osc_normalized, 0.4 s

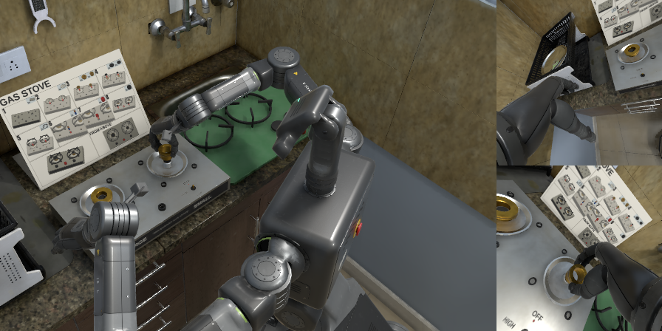R 521 -152 961, 0 0 -100, 100 -8 0, 38, tips 15 18 124, 23 70 125, 6 72 125, -10 42 56, -22 42 51. L 396 310 1111, 0 0 -100, -100 0 0, 96, tips 15 12 123, 21 -106 124, 4 -106 125, -13 -107 122, -28 -104 102. Base. Camera -129 724 2039, 27 -63 -72, -89 -45 6

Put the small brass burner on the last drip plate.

[-0.001, -0.001, -0.043, -0.001, -0.007, -0.001, 0.51, 0.000, 0.000, 0.000, 0.000, 0.000, 0.000, 0.000, 0.000, 0.000, 0.000, 0.000, 0.000, 0.000, 0.000, 0.000, 0.000, 0.000, 0.000, 0.000, 0.000, 0.000, -1.00, 0.000, 0.000, 0.000, 0.000, 0.000, 0.000, 0.000, 0.000, 0.000, 0.000, 0.000, 0.000, 0.000, 0.000, 0.000, 0.000, 0.000, 0.000]
